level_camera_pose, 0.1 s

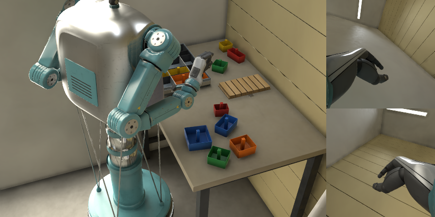R 171 815 1340, 65 11 76, 7 -99 8, 11, tips 15 28 125, 15 65 126, 6 43 74. L -236 816 1690, 66 10 75, -6 99 -8, 11, tips 15 -29 124, 15 -65 125, 6 -44 74. Base. Camera 1107, -2 62 78, 100 3 0
R543704585565511576507401508011t500500500i500500500m500500500 L441704673566510575494599492011t500500500i500500500m500500500 B500500500

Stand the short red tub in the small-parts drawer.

Rm500500499 L441704673566510575493599492011t500499500 B498501460
